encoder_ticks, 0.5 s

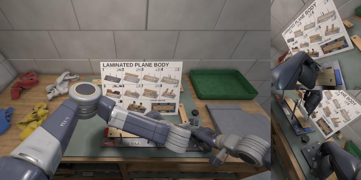R joints 94 87 -131 119 52 -21 18, 343 -285 39, -1 0 -100, 89 45 0, 12, tips 18 28 106, 17 66 107, 7 44 74, -10 40 66, -21 39 60. L joints -14 76 -102 88 38 -105 127, 417 -90 93, 17 3 -99, -91 -37 -17, 0, tips 21 -44 81, 17 -48 125, 6 -43 74, -10 -41 66, -22 -39 60. Torso joints 644. Base. Head 0 46. Camera 113 -3 647, 69 0 -72, 0 -100 0
3112,3041,562,3407,2638,1809,2253,12,18,28,106,17,66,107,7,44,74,-10,40,66,-21,39,60,1886,2911,890,3052,2477,848,3491,0,21,-44,81,17,-48,125,6,-43,74,-10,-41,66,-22,-39,60,644,0,0,2048,2047,2571

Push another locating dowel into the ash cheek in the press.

3112,3042,562,3407,2639,1809,2254,11,18,27,107,18,65,107,7,44,74,-10,40,66,-22,39,59,1877,2902,884,3034,2474,860,3495,0,21,-45,81,17,-48,125,7,-43,75,-10,-40,66,-22,-39,60,644,0,0,2048,2047,2571
